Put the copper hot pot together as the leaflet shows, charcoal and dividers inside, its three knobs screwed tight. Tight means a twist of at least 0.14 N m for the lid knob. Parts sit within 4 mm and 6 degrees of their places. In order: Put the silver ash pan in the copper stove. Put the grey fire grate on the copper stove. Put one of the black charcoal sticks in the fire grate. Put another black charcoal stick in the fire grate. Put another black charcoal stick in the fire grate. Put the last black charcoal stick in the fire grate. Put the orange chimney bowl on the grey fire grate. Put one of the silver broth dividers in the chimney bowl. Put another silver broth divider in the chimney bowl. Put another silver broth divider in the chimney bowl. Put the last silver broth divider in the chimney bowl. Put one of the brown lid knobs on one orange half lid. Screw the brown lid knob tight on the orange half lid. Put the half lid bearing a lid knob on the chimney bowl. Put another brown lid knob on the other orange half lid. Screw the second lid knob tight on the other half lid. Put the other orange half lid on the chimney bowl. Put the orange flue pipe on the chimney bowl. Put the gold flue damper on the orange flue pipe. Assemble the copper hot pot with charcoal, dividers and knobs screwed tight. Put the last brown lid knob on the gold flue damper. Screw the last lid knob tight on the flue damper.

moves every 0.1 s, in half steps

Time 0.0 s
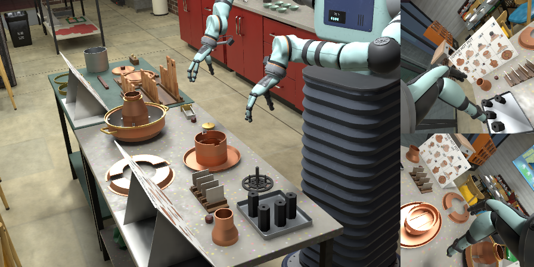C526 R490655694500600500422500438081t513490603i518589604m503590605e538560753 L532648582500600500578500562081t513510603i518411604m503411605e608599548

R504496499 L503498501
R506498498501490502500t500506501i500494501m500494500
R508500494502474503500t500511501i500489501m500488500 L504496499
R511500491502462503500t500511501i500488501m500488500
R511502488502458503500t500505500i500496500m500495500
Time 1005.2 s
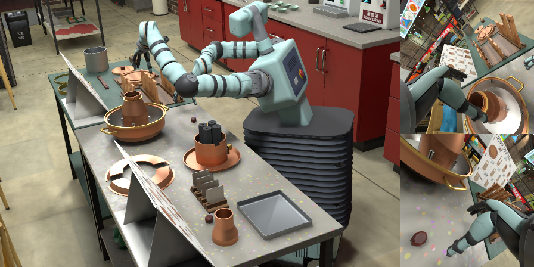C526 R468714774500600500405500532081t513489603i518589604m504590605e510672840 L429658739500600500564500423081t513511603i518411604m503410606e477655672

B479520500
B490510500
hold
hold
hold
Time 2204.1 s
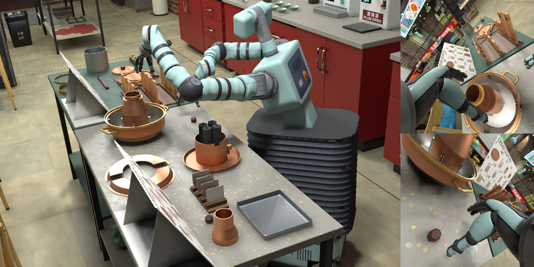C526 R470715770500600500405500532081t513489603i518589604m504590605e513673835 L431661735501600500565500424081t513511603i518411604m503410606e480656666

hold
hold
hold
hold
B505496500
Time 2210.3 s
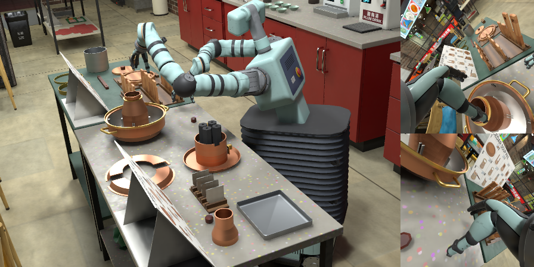C526 R464714783500600500405500533081t513489603i518589604m504590605e507672848 L425660747500600501564500423081t513511603i518411604m503410606e474656679

hold
hold
hold
hold
hold
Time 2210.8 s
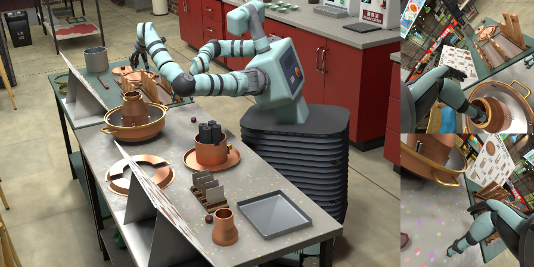C526 R464715783500600500405500533081t513489603i518589604m504590605e507672848 L424661748500600501564500423081t513511603i518411604m503410606e474656679

hold
hold
hold
hold
hold
hold
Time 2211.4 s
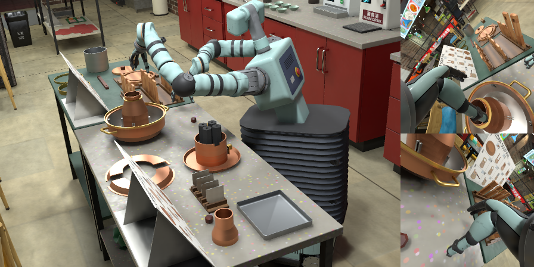C526 R464715783500600500405500533081t513489603i518589604m504590605e507672848 L424661748501600501564500423081t513511603i518411604m503410606e474656679

hold
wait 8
B496504500
B486513501
B477522502
B475525502
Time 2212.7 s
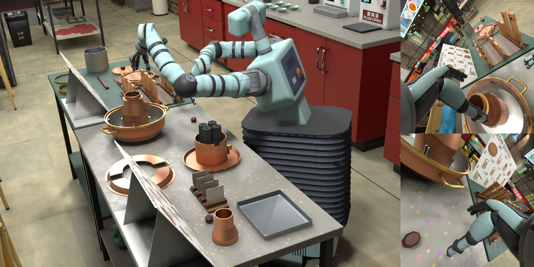C526 R467715777500600499405501532081t513489603i518589604m504590605e509672841 L427661742501600500564499424081t513511603i518411604m503410606e477656671

B480519502
B490509501
hold
hold
hold
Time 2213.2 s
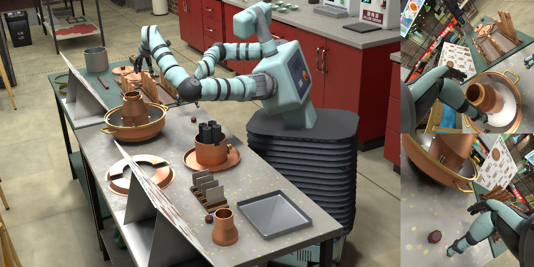C526 R469715770500600499405501532081t513489603i518589604m504590605e512673834 L430661735501600500565499424081t513511603i518411604m503410606e480657665

hold
hold
hold
hold
hold
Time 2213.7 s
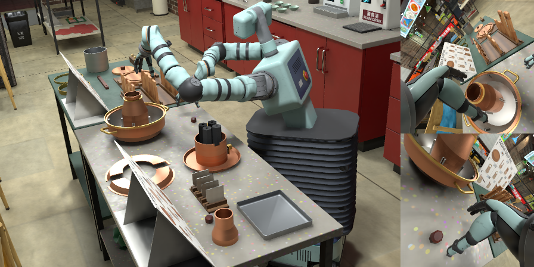C526 R470715769500600500405500532081t513489603i518589604m504590605e512673834 L430661733501600501565500424081t513511603i518411604m503410606e480656665

hold
hold
hold
hold
B502498500
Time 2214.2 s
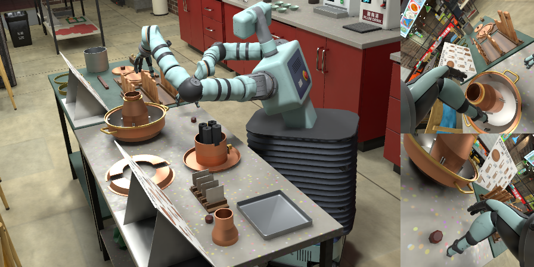C526 R470715769500600500405500532081t513489603i518589604m504590605e512672834 L430661733501600501565500424081t513511603i518411604m503410606e480656665

B509490500
B519480499
B524475499
B522476499
B513485499
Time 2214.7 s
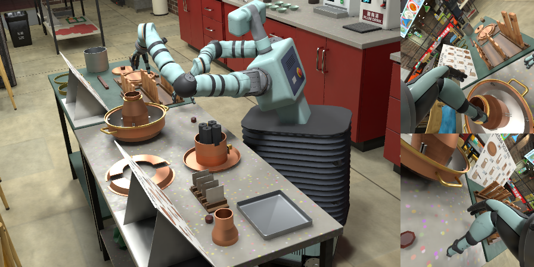C526 R465715781500600499405500532081t513489603i518589604m504590605e508673847 L426661746501600500564500424081t513511603i518411604m503410606e475656678

hold
hold
hold
hold
hold
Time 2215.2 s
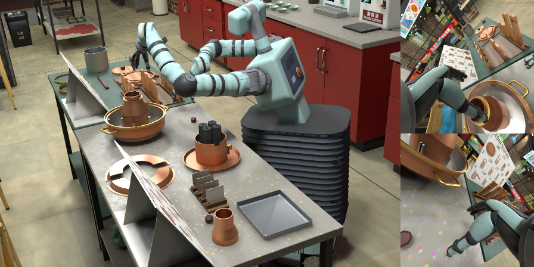C526 R465714782500600500405500532081t513489603i518589604m504590605e507673848 L426660747500600501564501424081t513511603i518411604m503410606e475656679

hold
hold
hold
hold
hold
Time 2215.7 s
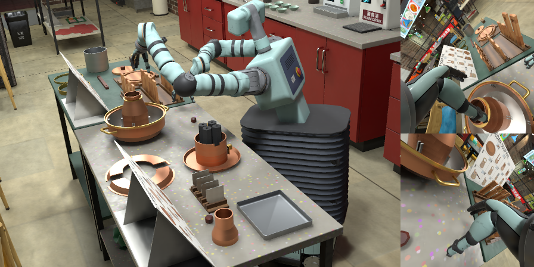C526 R465715783500600500405500532081t513489603i518589604m504590605e507672848 L425661748500600501564500424081t513511603i518411604m503410606e475656679

hold
hold
hold
hold
hold
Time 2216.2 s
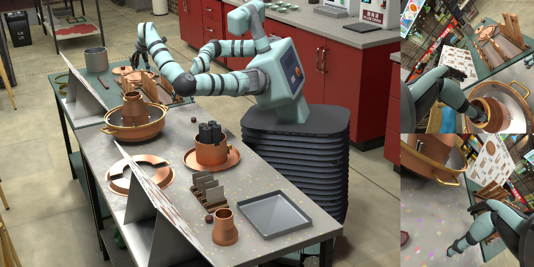C526 R465715784500600500405500532081t513489603i518589604m504590605e507672848 L425661748501600501564500423081t513511603i518411604m503410606e475656679

hold
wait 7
B499501500
B491508500
B481518500
B476524500
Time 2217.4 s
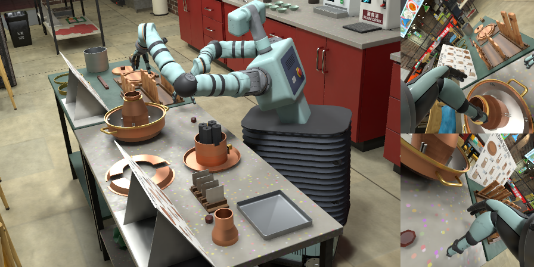C526 R466715780500600499405501532081t513489603i518589604m504590605e509672843 L427661745501600500564499423081t513511603i518411604m503410606e477656674

B478522500
B486514500
hold
hold
hold
